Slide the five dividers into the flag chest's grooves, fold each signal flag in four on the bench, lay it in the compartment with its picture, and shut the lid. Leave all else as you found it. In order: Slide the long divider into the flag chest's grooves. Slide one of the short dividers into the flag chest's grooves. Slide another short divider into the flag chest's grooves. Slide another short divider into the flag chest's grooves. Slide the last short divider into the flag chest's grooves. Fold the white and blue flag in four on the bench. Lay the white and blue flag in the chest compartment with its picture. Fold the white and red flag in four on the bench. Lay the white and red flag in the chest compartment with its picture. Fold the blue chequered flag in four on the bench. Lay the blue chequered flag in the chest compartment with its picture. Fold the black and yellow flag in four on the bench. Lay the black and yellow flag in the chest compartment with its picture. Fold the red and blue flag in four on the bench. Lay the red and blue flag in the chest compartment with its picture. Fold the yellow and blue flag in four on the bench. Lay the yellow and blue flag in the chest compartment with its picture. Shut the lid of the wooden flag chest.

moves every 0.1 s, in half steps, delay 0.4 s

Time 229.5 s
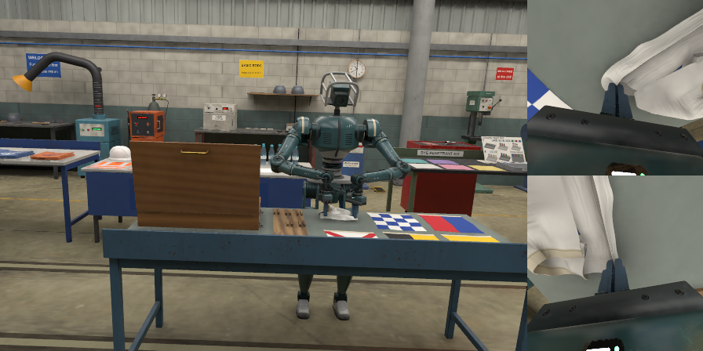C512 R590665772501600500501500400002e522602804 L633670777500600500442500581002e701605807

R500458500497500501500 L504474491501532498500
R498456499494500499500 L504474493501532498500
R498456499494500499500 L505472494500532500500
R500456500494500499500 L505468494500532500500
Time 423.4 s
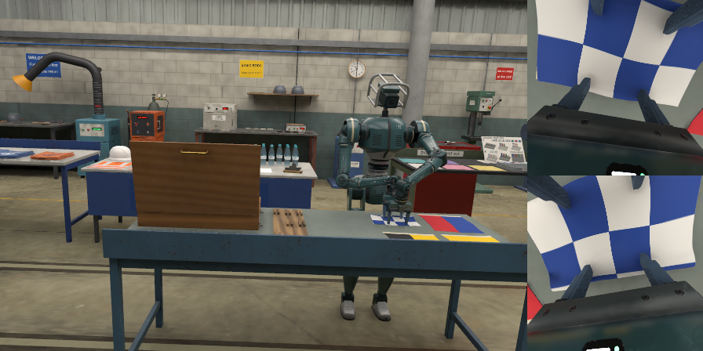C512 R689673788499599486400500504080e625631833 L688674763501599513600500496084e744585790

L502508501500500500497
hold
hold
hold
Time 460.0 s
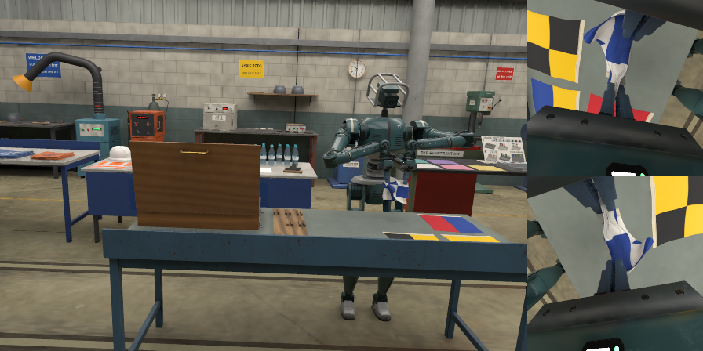C512 R675622781512596475496475403004e598593800 L698622780485596475505526597005e780559795

B500488500
B500487500
B500485500
B500484500
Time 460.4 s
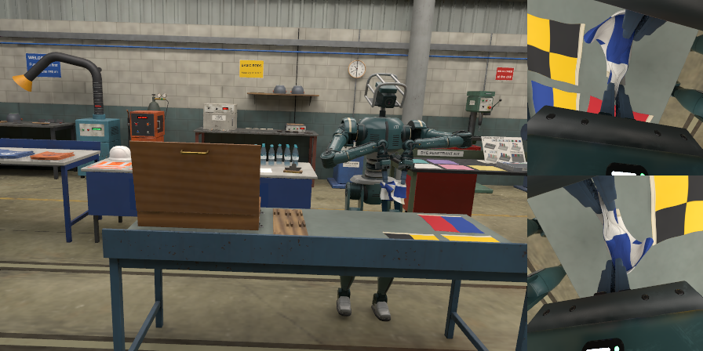C512 R671622781512596475496475403004e593593800 L694622780485596475505526597005e775559795

B500482500
B500481500
B500481500
B500480500
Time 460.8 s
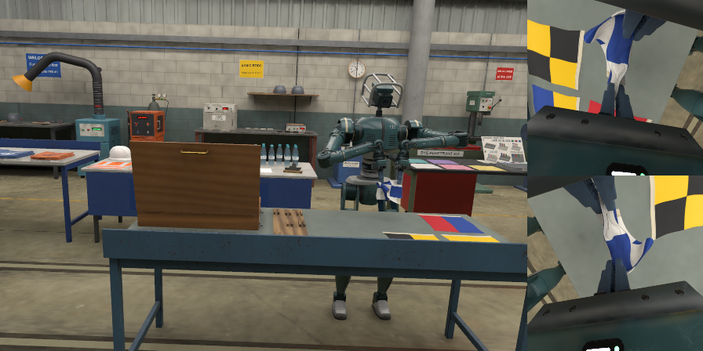C512 R665622781512596475496475403004e586593800 L688622780485596475505526597005e769559795

B500478500
B500477500
B500476500
B500475500
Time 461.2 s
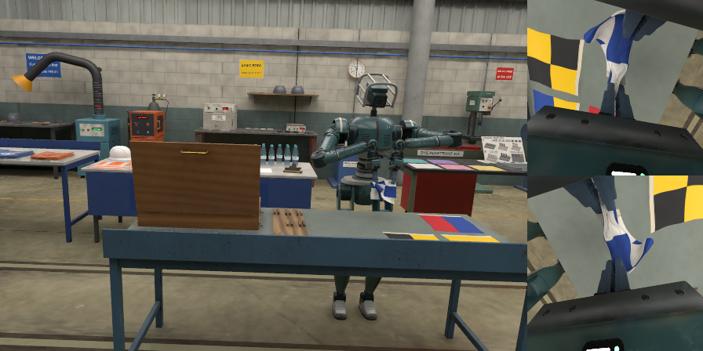C512 R658622781512596475495475403004e580593800 L680622780485596475505526597005e763559795

B500473501
B500472501
B500472500
B500471500
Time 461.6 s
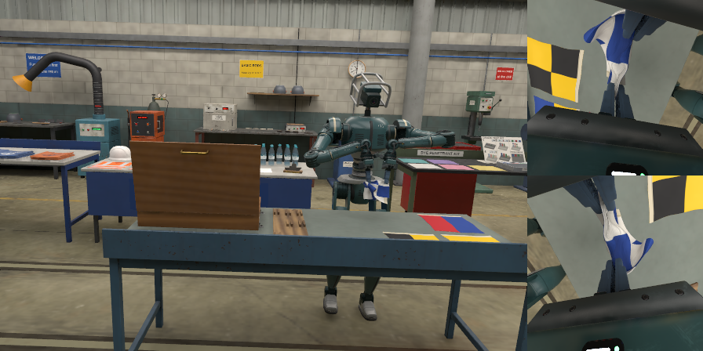C512 R648622781512596475495475403004e570593800 L671622779485596475505526597005e753559794

L502498501 B500470500
B500469500
B500468500
B500467500
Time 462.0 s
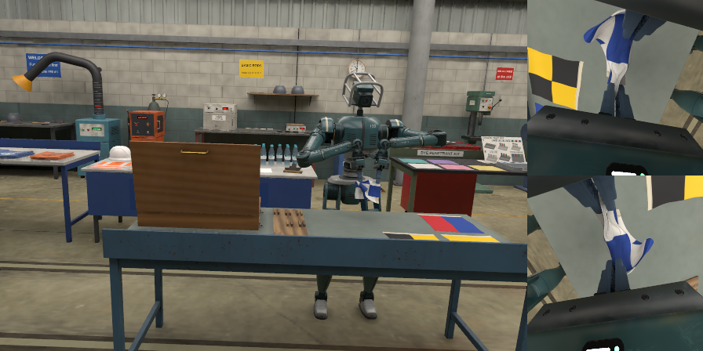C512 R636622780512596475496475403004e558593799 L659622779486596475505526597005e741559794

L500500500 B500467500
B500465500
B500465500
B500464500
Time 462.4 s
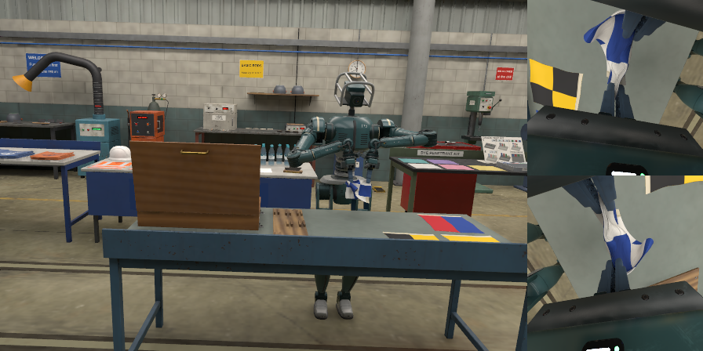C512 R621622780512596475496475403004e541593799 L643622779485596475505526597005e724559794

B500464500
B500463500
B500462500
B500461501
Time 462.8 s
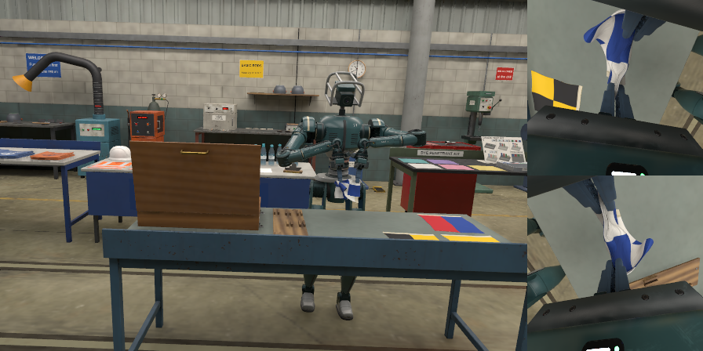C512 R608622780512596475496475403004e530593799 L630622779485596475505526597005e712559794

B500461501
B500461500
B500461500
B500460500
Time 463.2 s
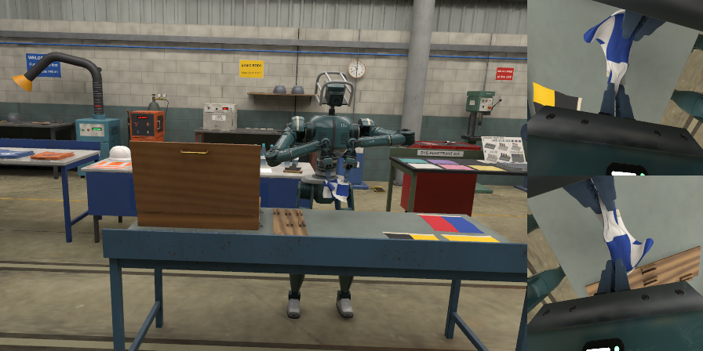C512 R589622780512596475496475403004e509593799 L612622779485596475505526597005e692559794

B500460500
B500460500
B500459500
B500459500
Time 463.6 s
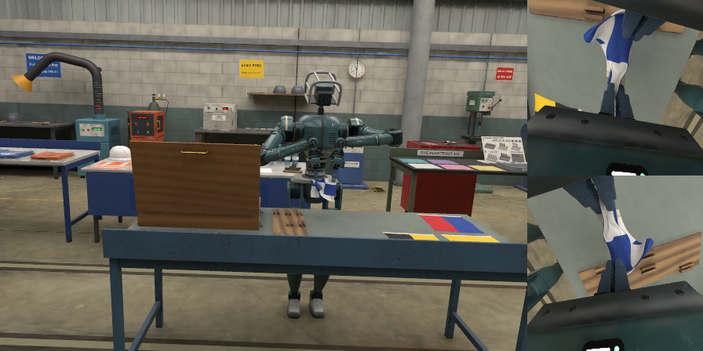C512 R575622780512596475496475403004e497593799 L597622779485596475505526597005e679559794

B500459500
B500459500
B500458500
B500458501
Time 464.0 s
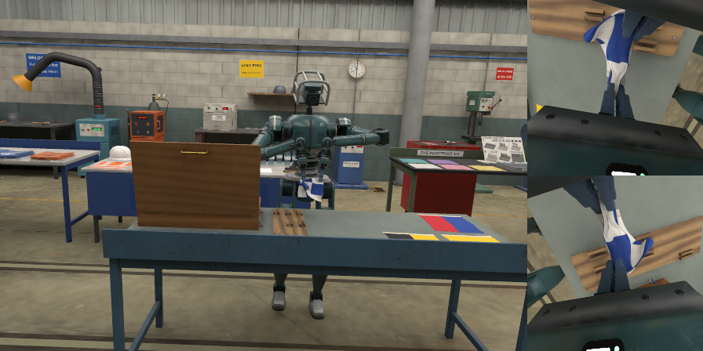C512 R557622779512596475496475403004e479593798 L579622778486596475505526597005e662559794

B500459501
B500459500
B499460500
B500459500
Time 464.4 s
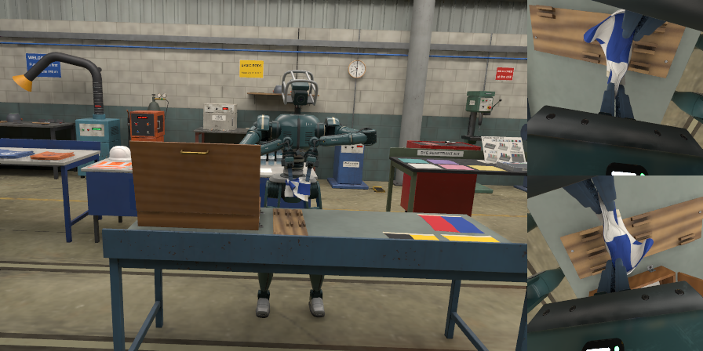C512 R539622779512596475496475403004e461593798 L561622778485596475505526597005e643559793

B500459500
B500459500
B500459500
B500460500
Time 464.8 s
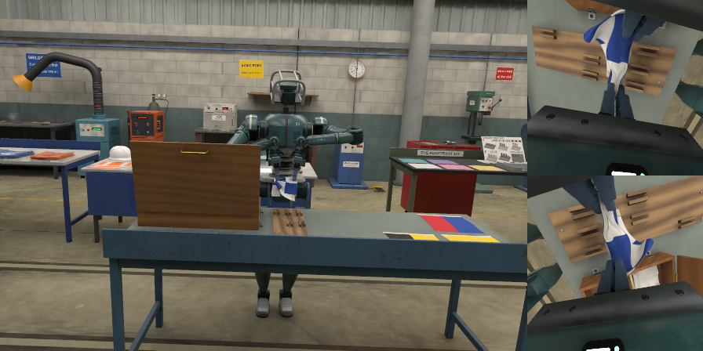C512 R519622779512596475496475403004e439593798 L541622778486596475504526597005e621559793

B500460500
B500461500
B500461501
B500461501
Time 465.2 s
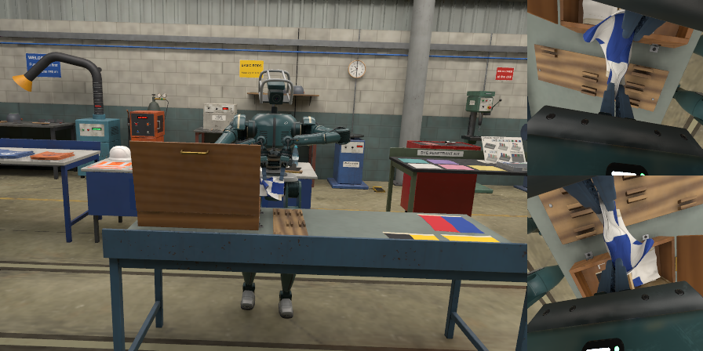C512 R503622779512596475496475403004e425593797 L525622778486596475504526597005e608559793

B500461500
B500463500
B500464500
B500464500
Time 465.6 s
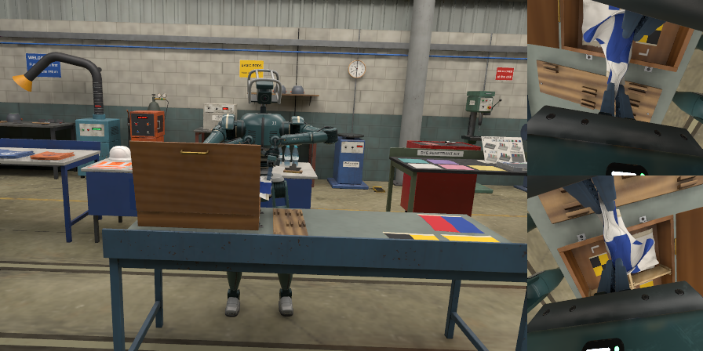C512 R484622778512596475496475403004e404593797 L506622777486596475504526597005e586559793

B500464500
B500464500
B500465500
B500467500
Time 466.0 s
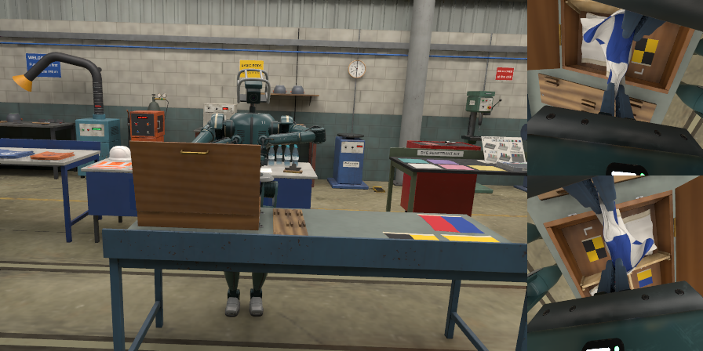C512 R468622778512596475496475403004e388593797 L490622777486596475504526597005e570559793

B500468500
B500468500
B500469500
B500470500
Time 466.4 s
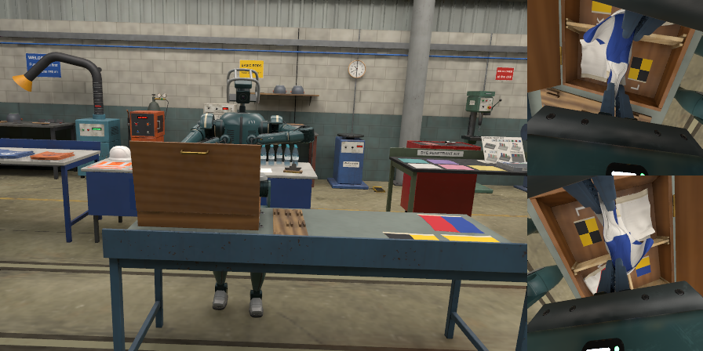C512 R454622778512596475496475403004e376593797 L476622777486596475504526597005e559559792

B500471501
B500472501
B500473500
B500474500
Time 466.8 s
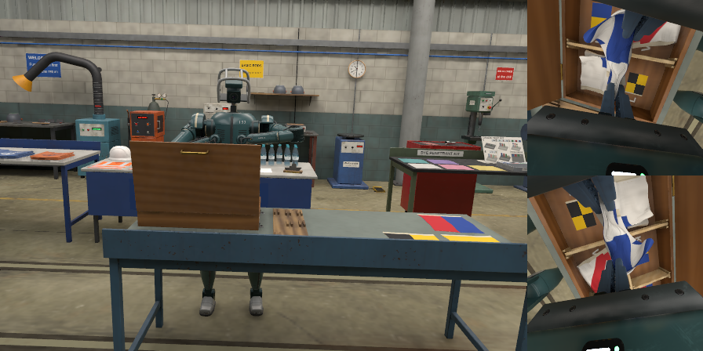C512 R440622778512596475496475403004e362593796 L463622777486596475504526597005e545559792

B500475500
B500476500
B500477500
B500478500
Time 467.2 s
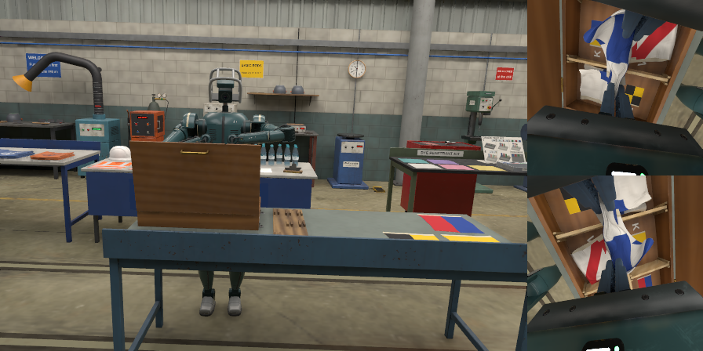C512 R428622777512596475496475403004e350593796 L450622777486596475504526597005e532559792

B500480500
B500481500
B500482500
B500483500
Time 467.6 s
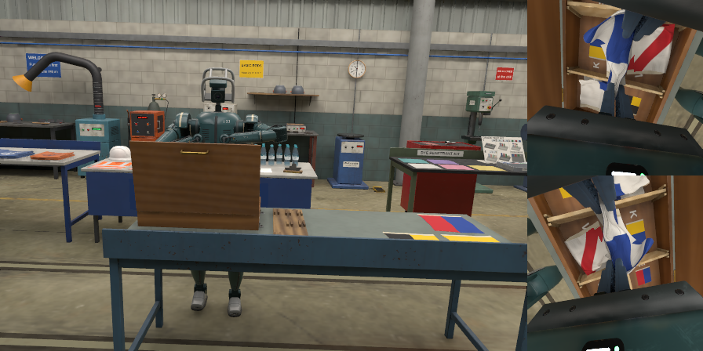C512 R417622777512596475496475403004e339593796 L440622776486596475504526597005e522559792

B500484500
B500485500
B500487500
B500488500
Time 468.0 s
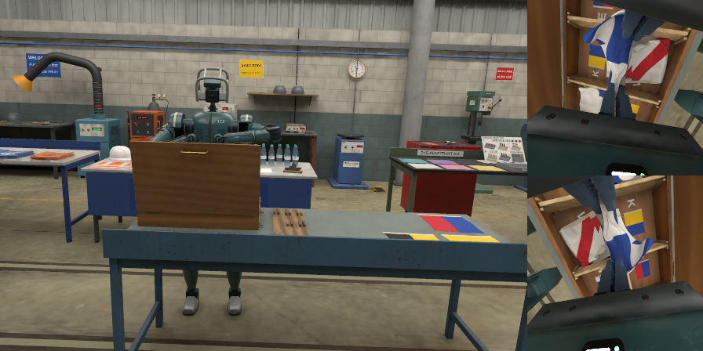C512 R409622777512596475496475403004e331593796 L431622776486596475504526597005e513559792

B500490500
B500491500
B500492500
B500493500
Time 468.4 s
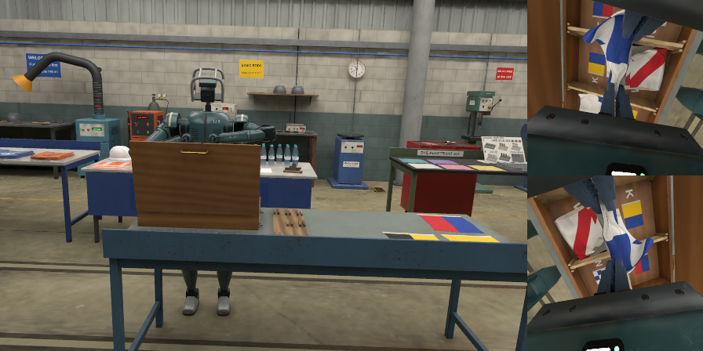C512 R401622777512596475496475403004e323593795 L424622776486596475504526597005e506559792

B500494500
B500496500
B500497500
hold
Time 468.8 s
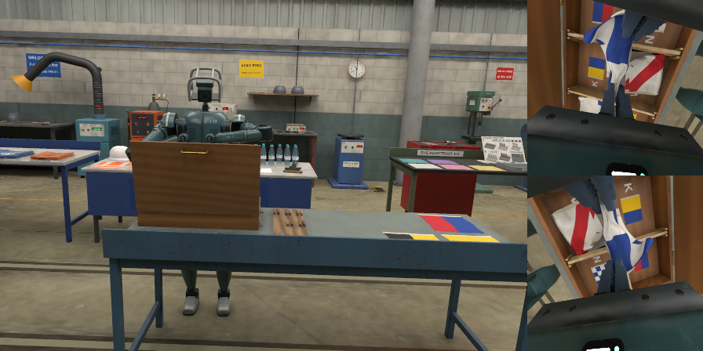C512 R398622777512596475496475403004e319593795 L420622776486596475504526597005e502559791

hold
hold
R493500501 L491500500
R481500502 L481502502
